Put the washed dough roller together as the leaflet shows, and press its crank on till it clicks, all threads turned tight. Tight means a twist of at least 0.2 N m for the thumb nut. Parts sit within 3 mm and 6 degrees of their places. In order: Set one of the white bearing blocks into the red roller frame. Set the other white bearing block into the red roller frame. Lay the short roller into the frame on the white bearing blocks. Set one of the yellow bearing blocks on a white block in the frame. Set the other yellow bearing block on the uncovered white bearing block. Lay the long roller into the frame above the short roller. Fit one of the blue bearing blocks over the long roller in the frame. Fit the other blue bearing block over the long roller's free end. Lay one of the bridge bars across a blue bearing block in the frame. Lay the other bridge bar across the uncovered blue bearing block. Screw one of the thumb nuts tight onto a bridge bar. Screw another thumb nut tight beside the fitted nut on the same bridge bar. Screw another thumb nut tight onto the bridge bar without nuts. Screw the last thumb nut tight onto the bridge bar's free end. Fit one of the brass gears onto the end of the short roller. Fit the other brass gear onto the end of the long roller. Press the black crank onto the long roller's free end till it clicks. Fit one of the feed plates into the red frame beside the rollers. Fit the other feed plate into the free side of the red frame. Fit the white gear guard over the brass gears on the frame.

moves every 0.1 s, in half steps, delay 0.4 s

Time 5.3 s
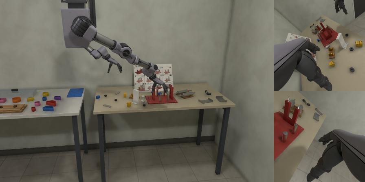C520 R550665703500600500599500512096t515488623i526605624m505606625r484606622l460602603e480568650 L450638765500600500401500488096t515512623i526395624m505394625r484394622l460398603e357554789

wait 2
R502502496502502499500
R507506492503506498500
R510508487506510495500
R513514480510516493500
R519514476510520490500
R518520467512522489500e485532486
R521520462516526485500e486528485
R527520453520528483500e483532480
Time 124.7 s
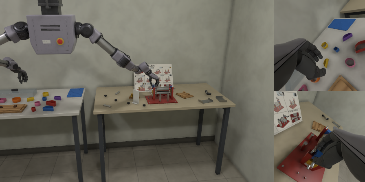C520 R543668757498600509598500522019t515531624i522565625m505564625r488562622l469561609e476593682 L255648720500600501477501403031t515476624i523430625m505430625r487430621l467429609e230569623

R496528500
R500516500
hold
hold
hold
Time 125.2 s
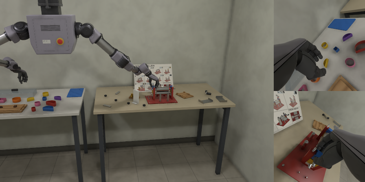C520 R542671757498600509598500522019t515531624i522565625m505564625r488563622l469561609e474595683 L255648720500600501477501403031t515476624i523430625m505430625r487430621l467429609e230569623

Rt500505499i500498500m500499500r500499500
Rt499500500i500499500m500499500r500499500
Rt500499500i500501500m500501500r500501500l500501500
R498502498
R498490498t500500499i500502500m500502500r500502500l500502500
R498474498t500499500m500503500r500502500l500502500
R500462500502500500500t500497500i500503500m500504500r500503500l499503500
R502460500m500503500r500503500
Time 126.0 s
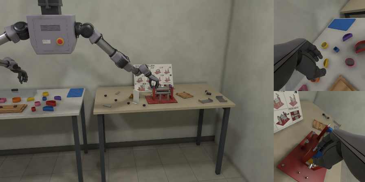C520 R543672757498600510598500522021t515528625i522566625m505563624r488563622l469561609e473595685 L255648720500600501477501403031t515476624i523430625m505430625r487430621l467429609e230569623

R500474500t500497500i500501500m500501500r500504500l499505500
Rl499505500
Ri500499500
Rm500500501
hold
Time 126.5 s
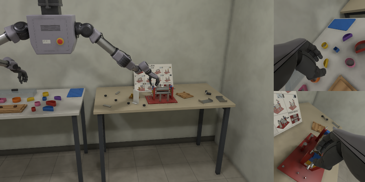C520 R542665757498599510598499522028t515526624i522570625m505569625r487567622l468565609e477592680 L255648720500600501477501403031t515476624i523430625m505430625r487430621l467429609e230569623

Rt500496501i500505502m500503501r500499500
Rt500485502i502517503m500512502r501488493l501495499
Rt500473501i503527501m500525502r502474476l504480489
Rt500470498i503526498m500531500r501473456l506468469
Rt500478496i502519496m500524497r500485459l504476459
Rr500497476l501491469
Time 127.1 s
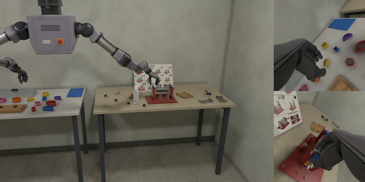C520 R542665757498599510598500522034t515522625i523573627m505570626r487568621l467569609e478591679 L255648720500600501477501403031t515476624i523430625m505430625r487430621l467429609e230569623

Rm500505499r500500491l500500485
Rr500501495l500500494
Rr500501496l500501496
R498498500t500507502i500498501m500498500l500501497
R488482497500498500500t500511502i499495501m500494500
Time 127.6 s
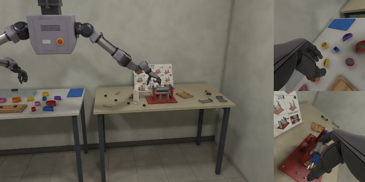C520 R542665757498599510598500522096t515488623i526605625m505605625r489539571l473537565e478591679 L255648720500600501477501403031t515476624i523430625m505430625r487430621l467429609e230569623

R471466491498494500500t500513501i499492501m500491500
R440466481498490500500t500512500i499491500m500490500
R411476472498486500500t500510500i499491500m500490500
R393492466498482500500t500510500i499490500m500490500
R389500465498480502500t500510500i499490500m500490500
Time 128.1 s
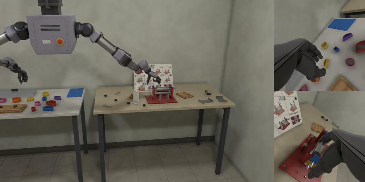C520 R541662756498599510597499523091t515496625i525601625m505602625r489540566l473538560e479590677 L255648720500600501477501403031t515476624i523430625m505430625r487430621l467429609e230569623

R391508465498478502500t500510500i499490500m500489500
R391512463496476500500t500511500i499490500m500489500
R393520464496476500500i499490500m500489500
R393522464498474500500t500502500i500495500m500495500
R395524464498474502500t500502500i500495500m500495500
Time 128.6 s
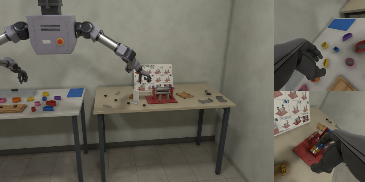C520 R517658749498600508593498536057t515513625i524585626m505586625r489540566l473538560e487579661 L255648720500600501477501403031t515476624i523430625m505430625r487430621l467429609e230569623

R396526462496472500500t500502499i500498499m500498499
R395528464496472500500t501507499i500496499m500496499r500501498l500500498
R400530462498472500500t501500500i500499500m500499500r500501500l500500499
R402532462498472500500t500503500i500498500m500498500r500500499
R400536460498474498500t500497500i500500501m500500501r500500501l500500501
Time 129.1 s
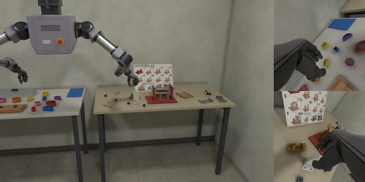C520 R490663739498600505583498556037t515522625i523573626m505573625r489540566l473538560e481584648 L255648720500600501477501403031t515476624i523430625m505430625r487430621l467429609e230569623

R400540460498476498500
R404542461498476500500m500501500r500500501
R408546459500478500500
R408552457500480500500
R414560458500482500500
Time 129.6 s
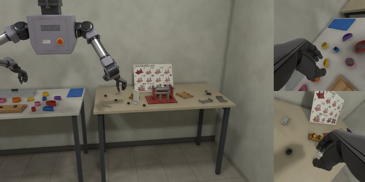C520 R464671729500600503567498574032t515524624i523571625m505571625r489540566l473538559e458599632 L255648720500600501477501403031t515476624i523430625m505430625r487430621l467429609e230569623

R427562465500486500500
R449560474500490500500
R472552485500492500500
R491540493
R498524498
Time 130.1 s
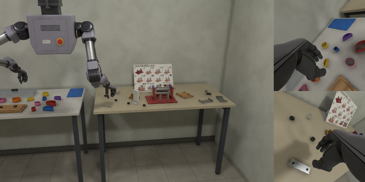C520 R441685719501600502553498585034t515522624i523571626m505572625r489540566l473538559e430606622 L255648720500600501477501403031t515476624i523430625m505430625r487430621l467429609e230569623

hold
hold
R502500500
hold
R500502500
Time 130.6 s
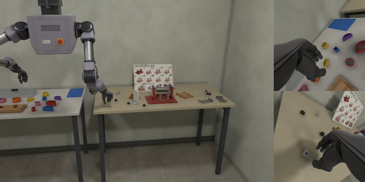C520 R436695716501600502549498587034t515522624i523571626m505572625r489540566l473538559e422608623 L255648720500600501477501403031t515476624i523430625m505430625r487430621l467429609e230569623

R500512500
R500524498498502500500
R502528498
R500528500
R500522500
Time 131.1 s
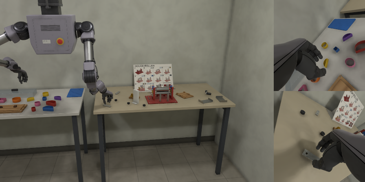C520 R436695716501600502549498587034t515522624i523571626m505572625r489540566l473538559e422608623 L255648720500600501477501403031t515476624i523430625m505430625r487430621l467429609e230569623

R500516500
hold
hold
R500502500
Ri500500499
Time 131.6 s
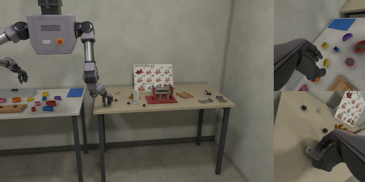C520 R436702716501600501550499587034t515522624i523571626m505572625r489540566l473538559e422610626 L255648720500600501477501403031t515476624i523430625m505430625r487430621l467429609e230569623

Rt500501500i500497499m500498500
Rt500505501i499495500m500495500
Rt500508500i499492500m500492500
Rt500511500i500496500m500495500
Rt500506500i500495500m500495500
Rt500505500m500496500
Rt500503499i500499500m500499500
Rt501510497i500498499m500498498r500500498l500500499
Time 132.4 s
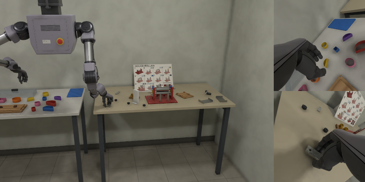C520 R436702716501600501550499587028t515523625i522566625m505567625r489540566l473538559e422610626 L255648720500600501477501403031t515476624i523430625m505430625r487430621l467429609e230569623

Rt501516495i500495498m500495497r500500497l500500497
Rt501516495i500494498m500494497r500500497
Ri499492498m500492498r500500497l500500498
R502498500r500500497l500500498
R502490500r500500497l500500498
R500474500m500493497r500500497l500500498
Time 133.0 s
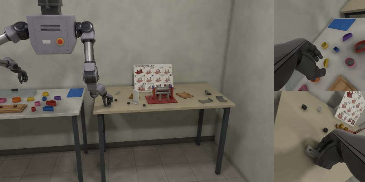C520 R436702716501600501550499587018t515530624i522563625m505563625r489540564l473538558e422610626 L255648720500600501477501403031t515476624i523430625m505430625r487430621l467429609e230569623

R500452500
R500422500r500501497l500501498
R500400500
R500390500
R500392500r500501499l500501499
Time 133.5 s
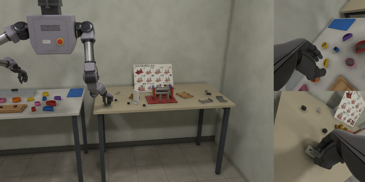C520 R436700716501600501550499587017t515530624i522563625m505563625r489540560l473538554e422609625 L255648720500600501477501403031t515476624i523430625m505430625r487430621l467429609e230569623

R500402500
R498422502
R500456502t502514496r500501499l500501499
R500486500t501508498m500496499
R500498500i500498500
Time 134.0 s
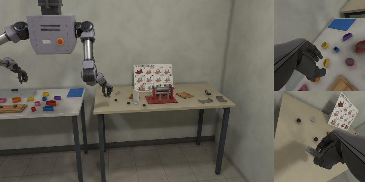C520 R436676716501600501550499587017t515530624i522563625m505563625r488542557l473539552e422603616 L255648720500600501477501403031t515476624i523430625m505430625r487430621l467429609e230569623

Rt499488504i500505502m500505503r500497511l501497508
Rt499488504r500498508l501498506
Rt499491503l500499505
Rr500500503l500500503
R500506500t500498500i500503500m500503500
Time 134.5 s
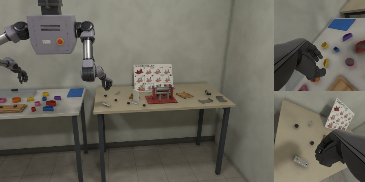C520 R436665716501600501550499587000t516544620i521556624m505555622r488543555l472540551e421602614 L255648720500600501477501403031t515476624i523430625m505430625r487430621l467429609e230569623

R498526500500502500500t500495500i501506500m500506500
R496548502500506500500t500491500i501509500m500509500
R494574501500510500500t500491500i501508500m500508500
R492588501502514500500
R492592499502516500500
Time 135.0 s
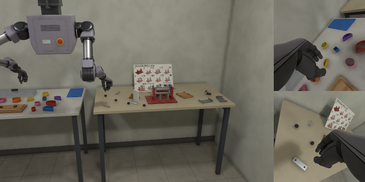C520 R436665716501600501550499587013t515533624i522561625m505561625r489540566l473538559e421602614 L255648720500600501477501403031t515476624i523430625m505430625r487430621l467429609e230569623

R494584499500514500500
R496564502500508500500
R498546502500504500500
R500528500
R500516500
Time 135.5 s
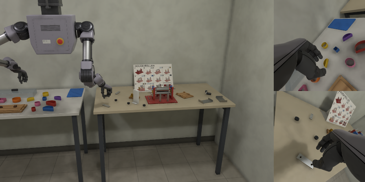C520 R434684716501600501558498582033t515523624i523571625m505571625r489540566l473538560e417606620 L255648720500600501477501403031t515476624i523430625m505430625r487430621l467429609e230569623

hold
R500502498
hold
hold
R500512502
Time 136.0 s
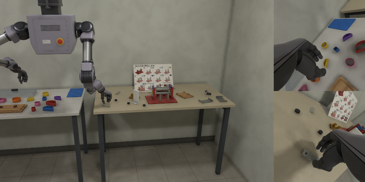C520 R434695716501600501561498579034t515522624i523571625m505571625r489540566l473538560e417609624 L255648720500600501477501403031t515476624i523430625m505430625r487430621l467429609e230569623

R500524502
R500530502
R500528500
R500522500
R500516498
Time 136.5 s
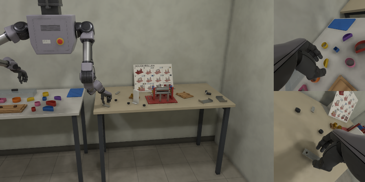C520 R434696716501600501561498579034t515522624i523571625m505571625r489540566l473538560e417609625 L255648720500600501477501403031t515476624i523430625m505430625r487430621l467429609e230569623

hold
hold
hold
Rt500503500i500497500m500496500
Rt500507500i499493500m500493500
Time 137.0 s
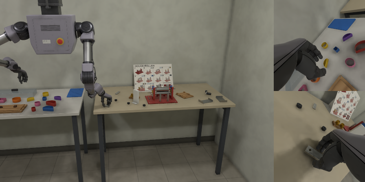C520 R434702716501600501561498579034t515522624i523571625m505571625r489540566l473538560e418611628 L255648720500600501477501403031t515476624i523430625m505430625r487430621l467429609e230569623

Rt500510500i500495500m500495500
R500502502t500504500i500495500m500495500
Rt500504500i500495500m500495500
Rt501500500i500499500m500499500
Rt501507498i500498499m500498498r500500499l500500499
Rt502513496i500496498m500496497r500500497l500500497
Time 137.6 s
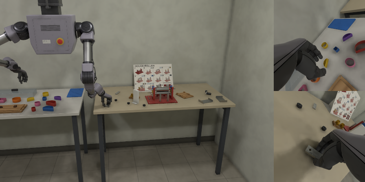C520 R434702716501600501561499579021t515529624i522565625m505565625r489540566l473538560e418611628 L255648720500600501477501403031t515476624i523430625m505430625r487430621l467429609e230569623

Rt502516495i500494498m500494497
Rr500500497l500500497
R500498500i499493498m500493498r500500497
R500494500t501513496l500500498
R500484500r500500497l500500498
R500470500l500501498
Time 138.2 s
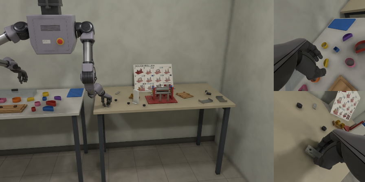C520 R434702716501600501561499579018t515531624i522564625m505563625r489540564l473538557e417611628 L255648720500600501477501403031t515476624i523430625m505430625r487430621l467429609e230569623

R500450500r500501497l500501498
R500424500500502500500
R500406500r500501498l500501498
R500400500500500500500
R500400500
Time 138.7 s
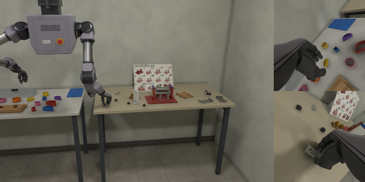C520 R434699716501600501561498579017t515531623i522564625m505563625r489540559l473538554e417610626 L255648720500600501477501403031t515476624i523430625m505430625r487430621l467429609e230569623

R500400500r500501499l500501499
R500410500
R500422500
R500448500
hold
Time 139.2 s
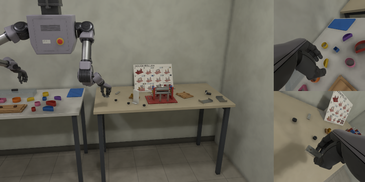C520 R434676716501600501561498579017t515531623i522563625m505563625r488542557l472539551e415605618 L255648720500600501477501403031t515476624i523430625m505430625r487430621l467429609e230569623

R500494500
hold
hold
B502497498
B508490492
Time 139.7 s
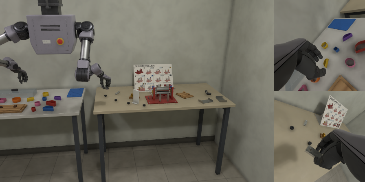C520 R434660716501600501561498579017t515531623i522563625m505563625r488543556l472540551e412603615 L255648720500600501477501403031t515476624i523430625m505430625r487430621l467429609e230569623

B516479484
B525467475
B531457468
B536452463
R502500500 B538448461
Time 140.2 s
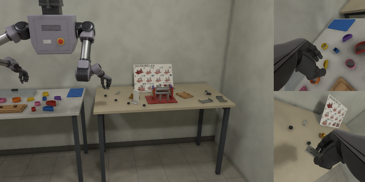C520 R436660717501600501562498578017t515531623i522563625m505563625r488543556l472540551e413603616 L257648723500600501476501403031t515476624i523430625m505430625r487430621l467429609e231569625

B539448460
B538448461
B534453464
B528462471
B521472478
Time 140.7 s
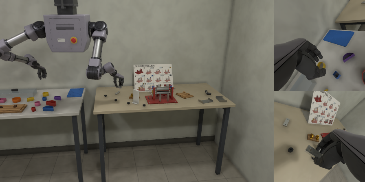C520 R465660726501600501571498570017t515531623i522563625m505563625r488543556l472540551e428603628 L288648754500600501465501407031t515476624i523430625m505430625r487430621l467429609e249569657

B513483486
hold
hold
hold
hold
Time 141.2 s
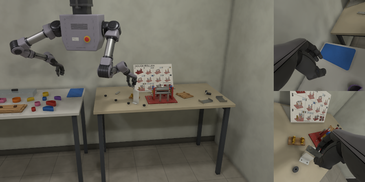C520 R492660731501600501579498562017t515531623i522563625m505563625r488543556l472540551e446603638 L319648778500600501455501411031t515476624i523430625m505430625r487430621l467429609e271569688

hold
hold
R510480503500502500500
R527462508500504500500
R561456520500506500500
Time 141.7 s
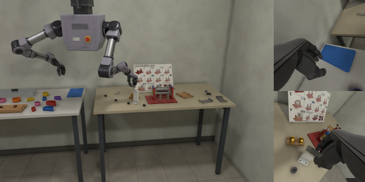C520 R493660731501600501579498562017t515531623i522563625m505563625r488543556l472540551e447603638 L320648778500600501454501411031t515476624i523430625m505430625r487430621l467429609e272569690

R589462529500510498500
R607470532500514498500
R609480534498516498500
R611488534498518498500
R612490536498520498500
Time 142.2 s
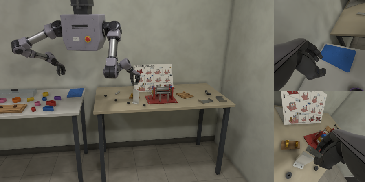C520 R501653734501600501581498559017t515531623i522563625m505563625r488543556l472540551e457604639 L320648778500600501454501411031t515476624i523430625m505430625r487430621l467429609e272569690

R611492534498522498500
R607496534500522498500
R609500534500522498500
R611500534500520498500
R612502536500520498500
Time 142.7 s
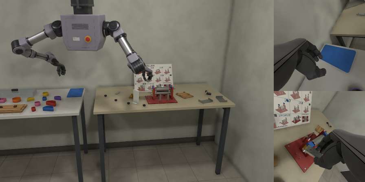C520 R529649742502600500589499545017t515531623i522563625m505563625r488543556l472540551e504597647 L320648778500600501454501411031t515476624i523430625m505430625r487430621l467429609e272569690

R609504534498520498500
R609510534498520498500
R609514534499516496500
R603526533499514496500
R595534530500512498500
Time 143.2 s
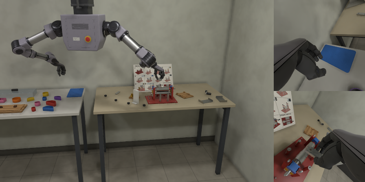C520 R557650751502600499596498528017t515531623i522563625m505563625r488543556l472540551e524587661 L320648778500600501454501411031t515476624i523430625m505430625r487430621l467429609e272569690

R565544522500508498500
R534546512500504498500
R508540503t500512497m500493497
R500526502
R498514502
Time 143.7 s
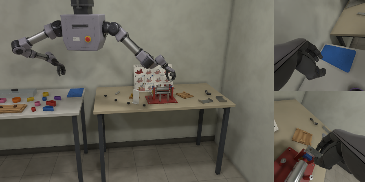C520 R584655759502600498599498514017t515531623i522563625m505563625r488543556l472540551e523595680 L320648779500600501454501411031t515476624i523430625m505430625r487430621l467429609e273569690

R498506500
hold
Rt502513496
hold
hold
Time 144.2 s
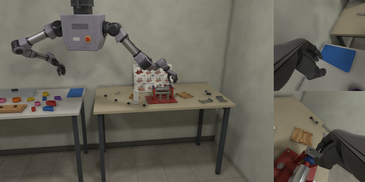C520 R587662760503600497599498513017t514531624i522563625m505563625r488543556l472540551e519599688 L320648778500600501454501411031t515476624i523430625m505430625r487430621l467429609e273569690

hold
R498500500
hold
hold
hold
R502502500500502502500
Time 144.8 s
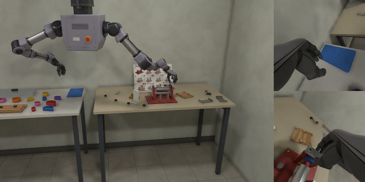C520 R586662760503600497599497513017t514531624i522563625m505563625r488543556l472540551e518599688 L320648778500600501454501411031t515476624i523430625m505430625r487430621l467429609e272569690

R502504500498504502500
R502504502
R500506502
R500508500
R500508498
R500508500
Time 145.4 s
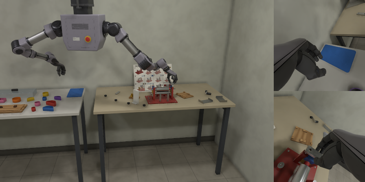C520 R587662760502600497599498512017t514531624i522563625m505563625r488543556l472540551e518600688 L320648778500600501454501411031t515476624i523430625m505430625r487430621l467429609e272569690

R500508500
hold
hold
hold
R500508500
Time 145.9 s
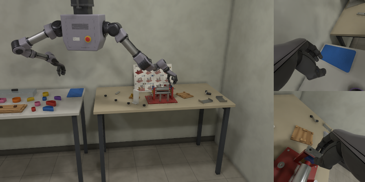C520 R586664760502600496599499512017t514531624i522563625m505563625r488543556l472540551e517600690 L320648778500600501454501411031t515476624i523430625m505430625r487430621l467429609e272569690

R500518500
R500520500
R500514500
hold
R500502500
R500502500
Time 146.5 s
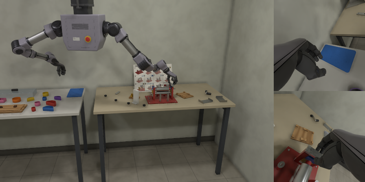C520 R587667760502600496599499512017t514531624i522563625m505563625r488543556l472540551e516601691 L320648778500600501454501411031t515476624i523430625m505430625r487430621l467429609e272569690

hold
Rt502510498i500495499m500495498
Rt501503499i500498499m500498499
R500502500500502500500t500499500i500501500m500501500
hold
R500502500500500500500i500501500m500501500
Rt500499500i500501500m500501500
R500496500t500497500i500503500m500503500
R500480500t500494500i501506500m500506500r500499503l500499502
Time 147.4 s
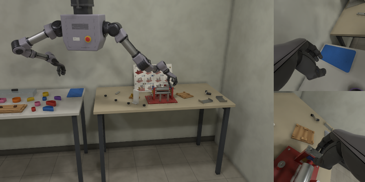C520 R587668760502600497599498511019t514529624i522563625m505564625r488543556l472540551e515602692 L320648778500600501454501411031t515476624i523430625m505430625r487430621l467429609e273569690

R494464503500498500500r500498506l500499504
R470454518500486500500t501497500r500498506l500499505
R440460536500474502500r500499506l500499505
R413480544500462502500m500501500l500499504
R399500544500456502500r500500503l500499503
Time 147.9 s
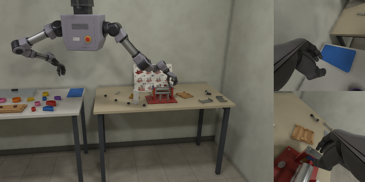C520 R586666760502600497599498511029t514524624i522569625m505569625r488542558l472539552e516602691 L320648779500600501454501411031t515476624i523430625m505430625r487430621l467429609e272569690

R390512541500448502500
R392514539502444502500
R394514536502438502500i500501500l500500501
R392516535502434502500
R393516532500434502500
